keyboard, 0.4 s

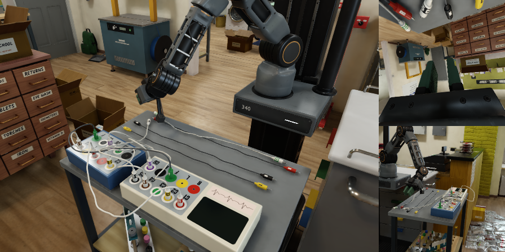R -167 415 861, -51 61 61, -77 0 -64, 21. Base. Camera 1372, 0 53 85, 100 -1 0

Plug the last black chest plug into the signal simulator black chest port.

> a3 f48 w27 i5 q13 j6
